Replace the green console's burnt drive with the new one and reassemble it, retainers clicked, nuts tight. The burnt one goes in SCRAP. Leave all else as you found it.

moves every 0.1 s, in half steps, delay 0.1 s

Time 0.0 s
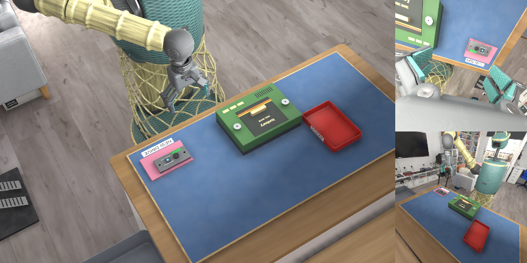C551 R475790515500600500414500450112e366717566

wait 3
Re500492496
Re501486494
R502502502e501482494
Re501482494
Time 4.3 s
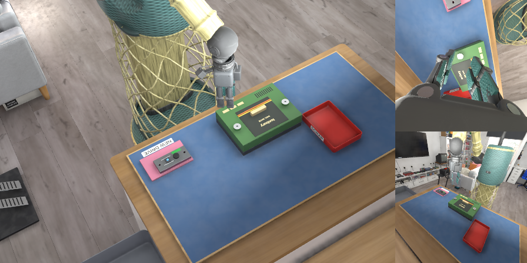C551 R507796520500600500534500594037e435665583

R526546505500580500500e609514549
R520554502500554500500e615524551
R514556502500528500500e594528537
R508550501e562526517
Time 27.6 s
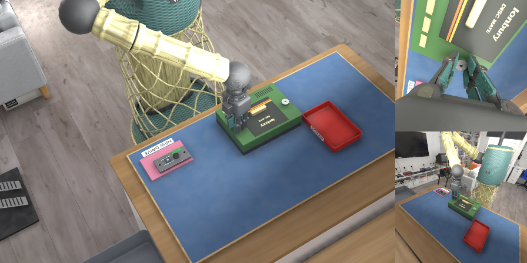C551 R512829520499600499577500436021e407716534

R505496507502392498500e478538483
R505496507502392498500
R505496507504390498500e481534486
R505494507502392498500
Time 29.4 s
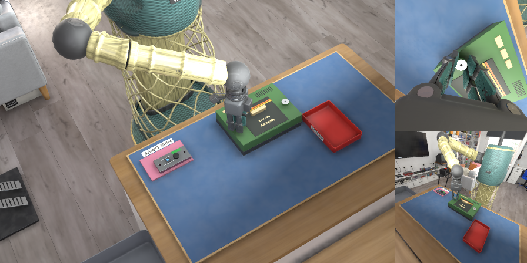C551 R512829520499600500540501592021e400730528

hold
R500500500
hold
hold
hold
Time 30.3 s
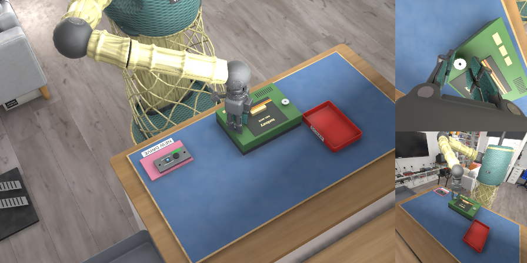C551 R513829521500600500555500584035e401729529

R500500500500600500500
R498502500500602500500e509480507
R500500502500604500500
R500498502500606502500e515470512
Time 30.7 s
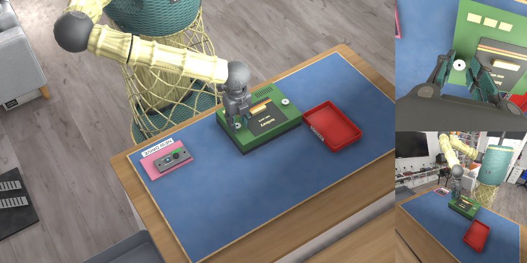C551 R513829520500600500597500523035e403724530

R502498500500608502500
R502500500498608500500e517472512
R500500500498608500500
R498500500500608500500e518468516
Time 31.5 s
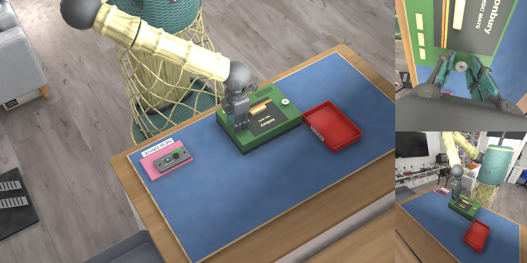C551 R513829521500600500518500402035e412709538

R500500500498612500500
R500500500498612500500e535458530
R500498500500612502500
R500498500500614502500e542458535
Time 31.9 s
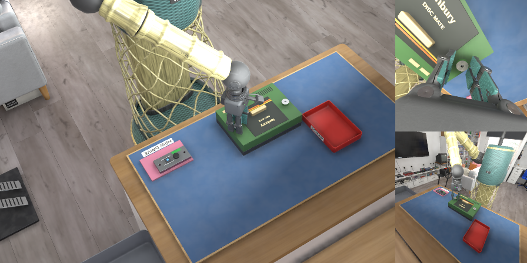C551 R513829520500600500439500421035e419700544

R500500500500616500500
R500500502500618500500e552458542
R500498502498618502500
R500500500498618502500e559462549
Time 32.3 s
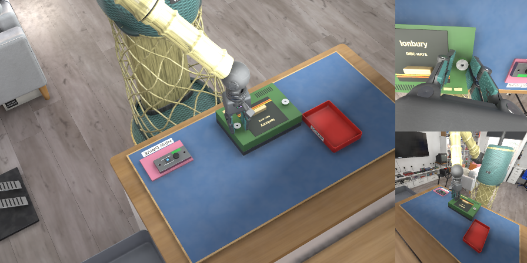C551 R513829521500600500400500497035e431690554

R500500500500618502500
R498500500500618500500
R500498500498616500500e564470554
R502498502498618502500
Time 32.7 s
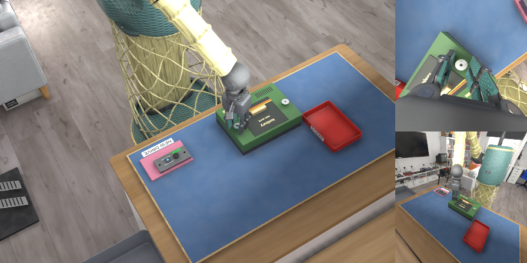C551 R513829520500600500435500576035e444684565

R500500500500618502500
R500502498500618500500e564490554
R500500498498616500500
R498498500498616502500e564496558
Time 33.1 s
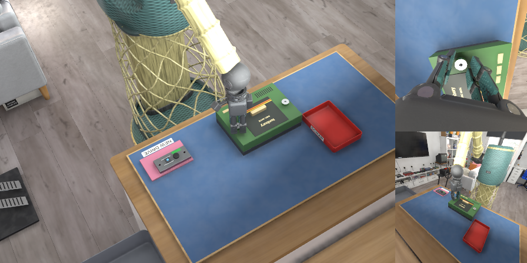C551 R513830520500600500518500598035e458681577

R500498502498616502500
R502500502500588500500
R500500500500540500500
hold
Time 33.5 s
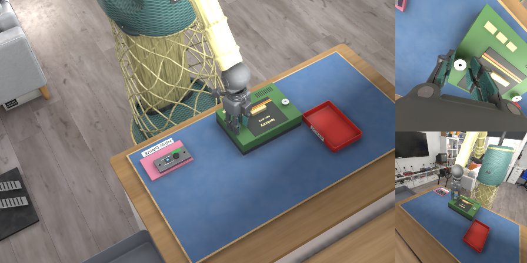C551 R513829521500600500572500570035e468681586

hold
R500500502500498500480
R502500502
hold
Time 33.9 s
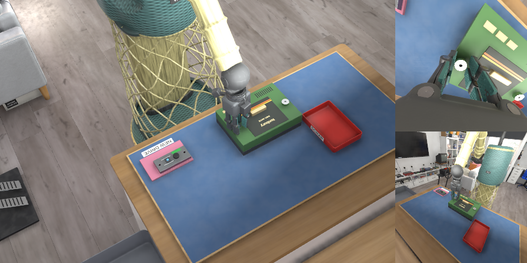C551 R513830520500600500571500570022e468681586

hold
hold
R502500502500470500492
R502500502500422500500e452496458
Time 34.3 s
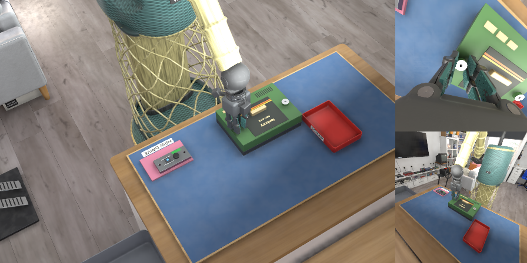C551 R513830520499600500565500576021e467681585

R502498502502390500500
R502498502502380498500
R502498502502380498500e425508437
R504498502502380498500
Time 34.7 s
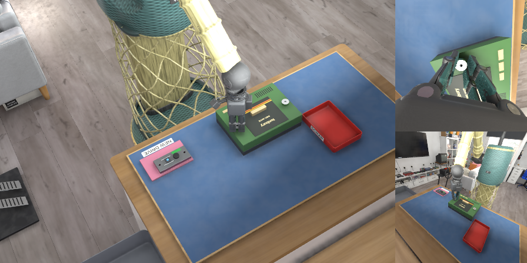C551 R513829520499600499486501599021e454681574

R504498502504380498500
R504498504504382498500e423524435
R504498504504382498500
R504498504504380498500e425534437
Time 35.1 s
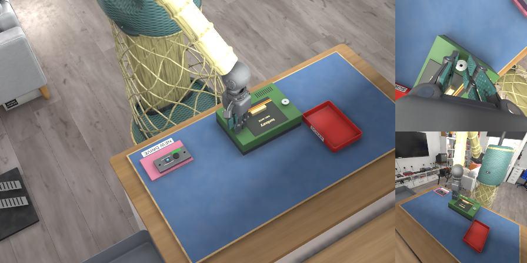C551 R513829520499600499415500552021e440685561

R504498504504380498500
R504498504504380498500e430544442
R504498504504380498500
R504498504502382498504e439550449
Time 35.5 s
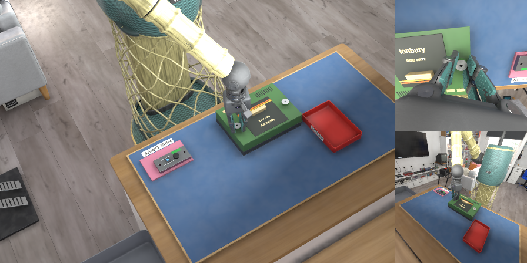C551 R513829520499600500406499466021e426693550

R506498505502382498500
R506496505502384498500e448550458
R506496505502386498500
R506496505504386498500e458548465
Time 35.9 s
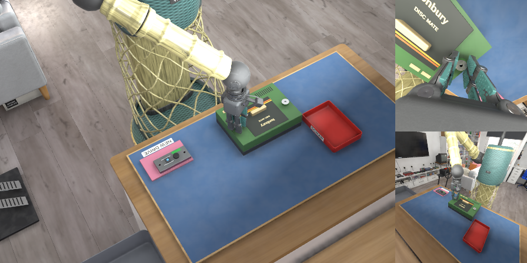C551 R513829520499600499465499406021e416703541

R506496505502388498500
R506496505502390498500e465546472
R506496505502390498500
R506496505504390498500e470542478
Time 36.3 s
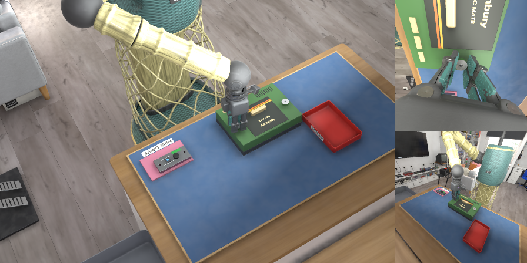C551 R512829520499600499545500411021e410712536

R505496507504392498500
R505494507502392498500e476538481
R505494507502392498500
R505494507504392498500e479534486
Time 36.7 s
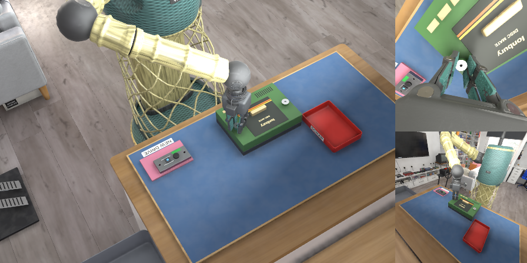C551 R513829520499600499596501471021e405719532

R506496505502394498500
R506498505502396498500e483534488
R506498505502398498500
R506500505502396498500e485532488
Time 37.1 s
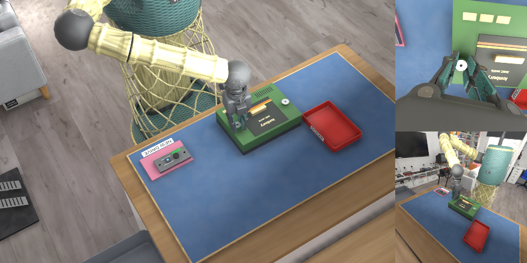C551 R513828520499600499589501546021e402726530

R506498505502396498500
R506498505502402498500e489526491
R506498505502436498500
R506500505502474498500
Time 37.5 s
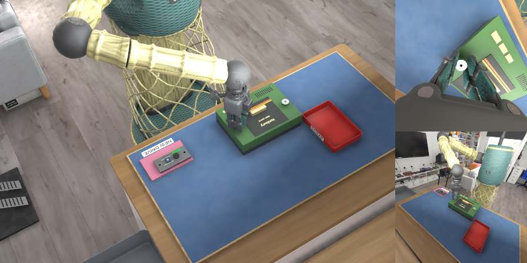C551 R512828520499600499542501591021e400730528

hold
hold
R504484504500520498500
R502470502500544498500
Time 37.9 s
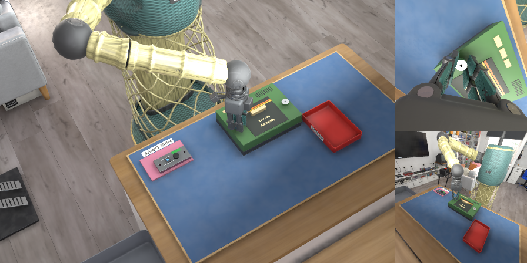C551 R513827520499600500545501589021e400730528

R489468495500574500500e487476509
R472478485500598500500e477476509
R464490478500608500500e473472511
R462494478500610500500e477470511
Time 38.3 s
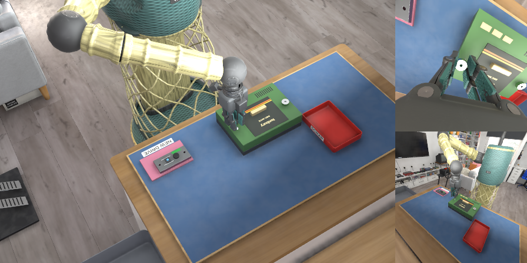C551 R508822517500600500590500543021e396724530

R464498480500612502500e479474512
R464502480500612502500e483474512
R466514480500612502500e489480509
R470524480500612502500e495480507
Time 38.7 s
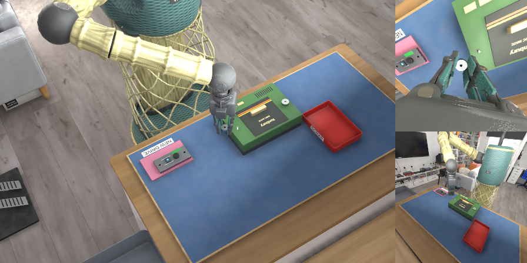C551 R500823512500600501592500461021e391719533

R478532485498608502500e505482507
R485534490498606502500e513482508
R491538495498608500500e519484506
R492538497500608500500e525484507
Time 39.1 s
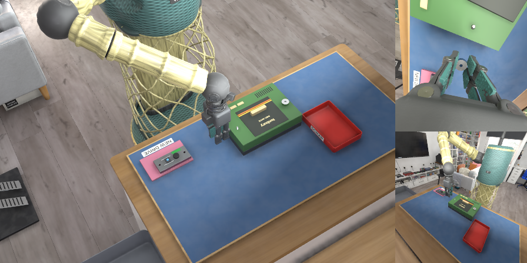C551 R496831510500600500535500406021e394715534

R494540497500606500500e534484506
R498540498500606502500e538484506
R500542500498592502500e540488505
R500544502498572500500e536498502
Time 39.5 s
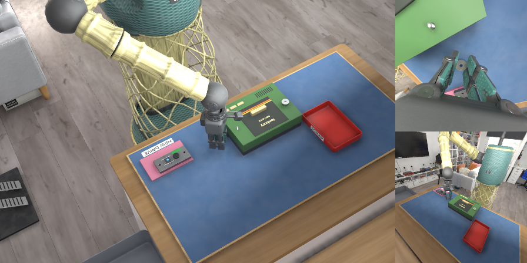C551 R495840509500600500460500408021e402712535

R500536502500544500500
R500524500
R500514500
R500508502
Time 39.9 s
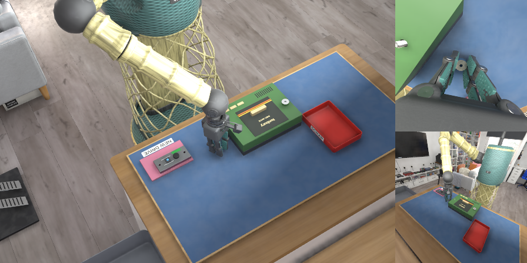C551 R495846509500600501443500418021e405713535

hold
R500504502500500500500
hold
hold
R500500500
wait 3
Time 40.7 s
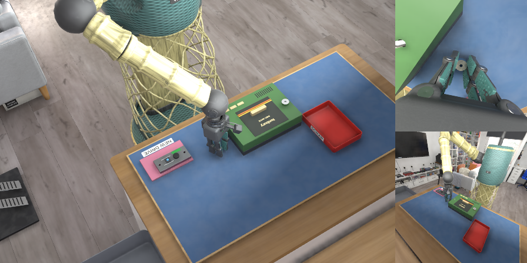C551 R495846509500600500443500418021e405713535

R502500500500500500517
hold
hold
hold
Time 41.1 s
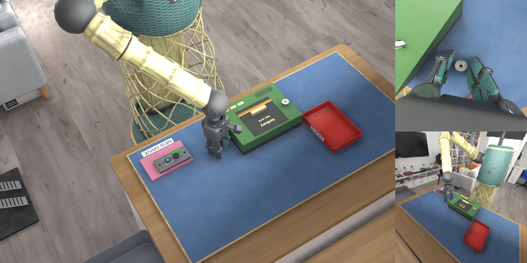C551 R495847509500600501443500418038e406713535

R500496502500502500500
R500482502500518500500
R502466502500540500500
R506438503498566502500e509446529
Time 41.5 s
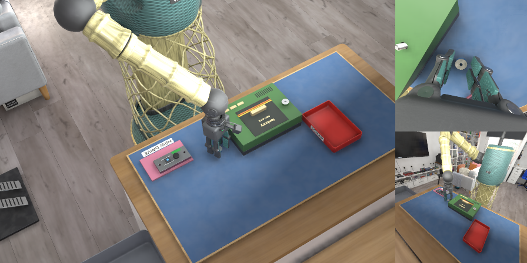C551 R496843509500600501432501427038e406709537

R509418507498590502500e515428542
R528416517500600500500e537422550
R547428528500602500500e560428553
R568450536500604502500e588438556
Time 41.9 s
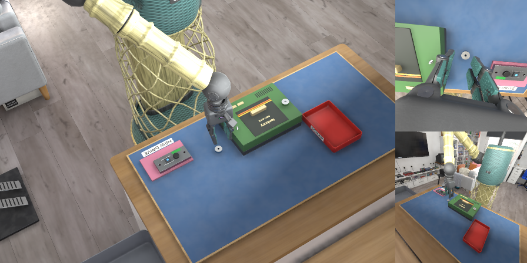C551 R501826513500600500401500489038e413694547

R582470544500606502500e608448561
R587486548500606502500e619460566
R587494548500608500500e621468570
R587498550500608500500e620476574
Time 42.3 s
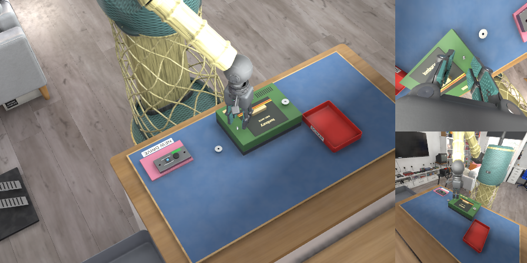C551 R519822523499600500423499564038e438684562

R587498548498608500500e618482580
R587500548498608500500e615490584
R587500550498606500500e611498587
R585502548500598500500
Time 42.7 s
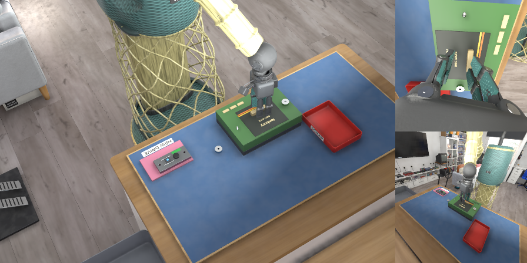C551 R538822534499600500494500600038e464682580

R581504546500584500500
R568506538498552500500
R553508530
R532508518500502498500e516512504
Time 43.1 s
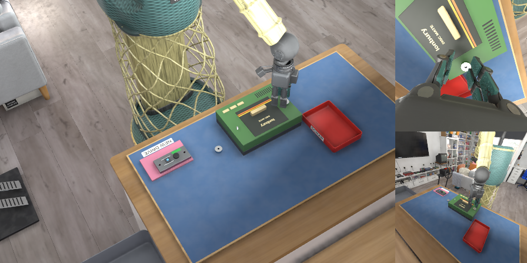C551 R554823543499600500534501594038e480685593

R515510508
R506506503
R504504502
hold
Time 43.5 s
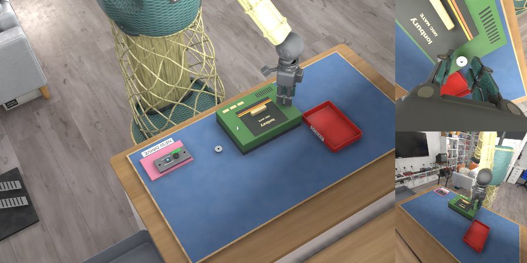C551 R556825544500600500534500594038e481687593

hold
R498500500
hold
hold
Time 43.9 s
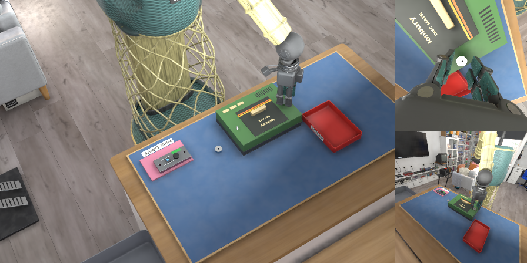C551 R556825544500600500534500594038e481687593

hold
R498500500
hold
hold
hold
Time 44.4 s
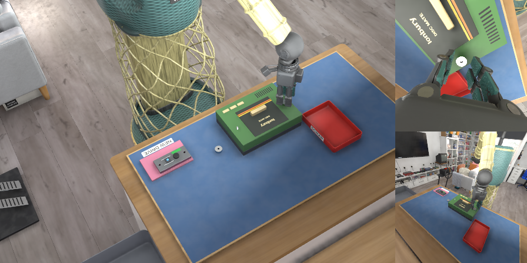C551 R556825544500600500534500594038e480687593

R500512500
R498524500
R498526502
R500516502
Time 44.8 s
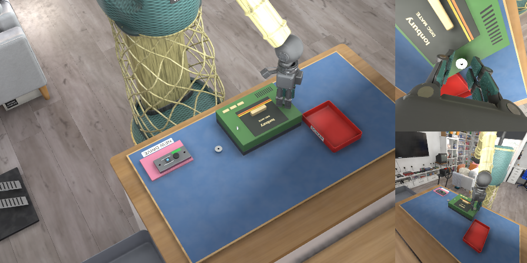C551 R556829544500600500534500594038e482689592

R500508500
hold
R500502500
hold
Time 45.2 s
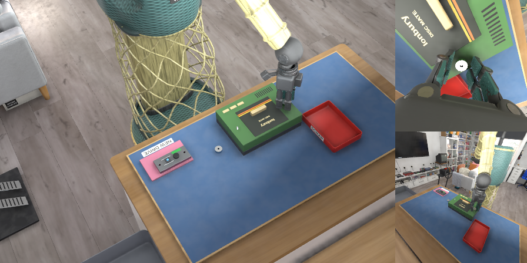C551 R556830544500600500534500594038e482689592

hold
hold
R500500500500500500477
hold
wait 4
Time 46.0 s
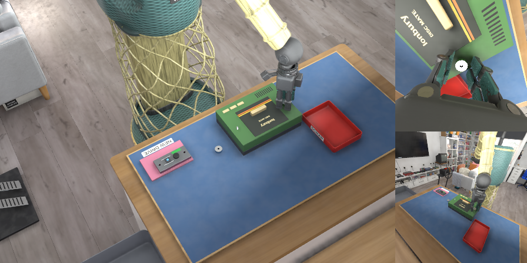C551 R556830544500600500534500594035e482690592

hold
hold
R500498500500474500500
R500498500500426500493e469504456
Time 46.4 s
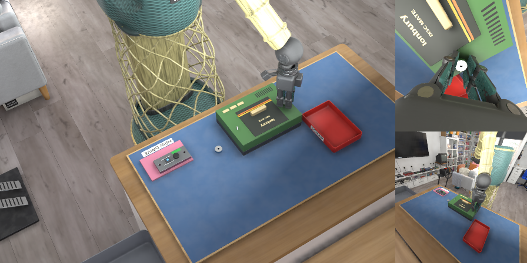C551 R556830544500600500532500595021e482690591

R500498500500394500504
R500498502502382500500e450514428
R502498502502382500500
R502498502504382500500e448526426
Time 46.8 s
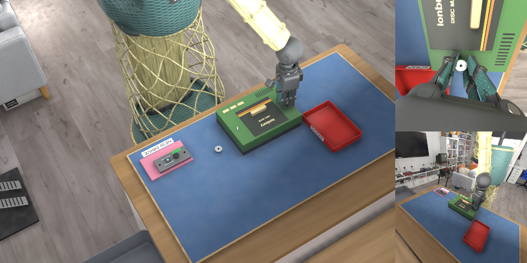C551 R556830544499600499455501590021e473692578

R502498502504382498500
R502498502504382498500e450534430
R502498504504382500500
R502498504502382500500e455542436
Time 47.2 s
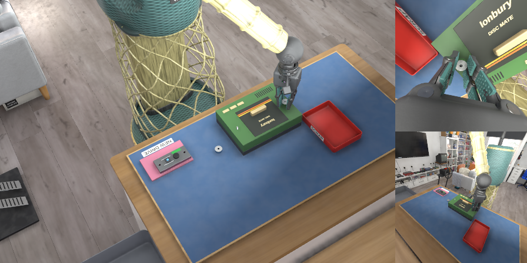C551 R556830544500600499402500522021e463698564

R504498504504382500500
R504496504504382500500
R504496504504384498500e463546450
R504496504502386498500
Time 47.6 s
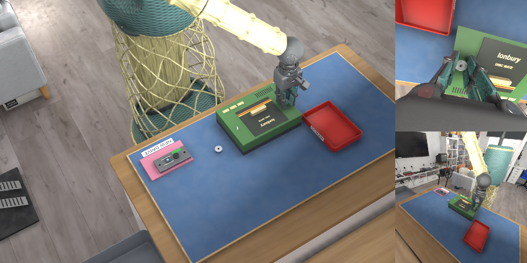C551 R556830544499600499421499438021e455707552

R504496504502386498500e469546458
R504496504504386498500
R504496504504388498500e474544465
R504496504502392498500
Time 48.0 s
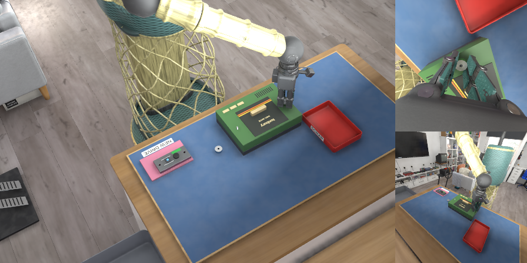C551 R556830544499600499495499400021e449716545

R504496504502392498500e479538473
R504496504502392500500e481542474
R504494504504392500500
R504494504504392500500e484536480
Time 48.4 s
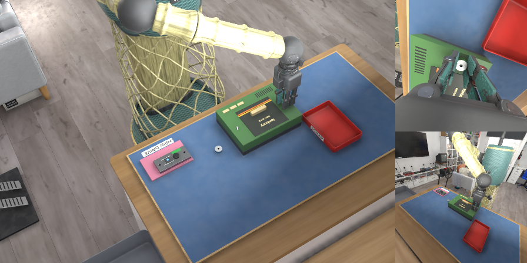C551 R555830544499600499569500428021e446724539

R506494505502394498500
R506494505502394498500e488532485
R506494505502396498500
R505494507502396498500e489530487
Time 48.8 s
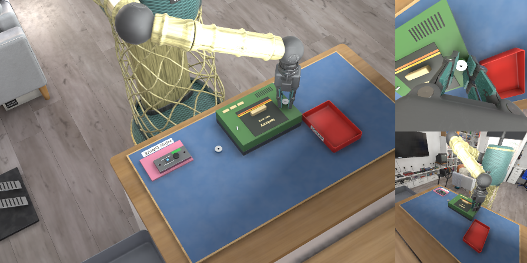C551 R555830544499600499600501499021e443731536

R505494507502398498500
R505494507502398500500e491528489
R505492507502396500500
R505492507504396500500e493526491
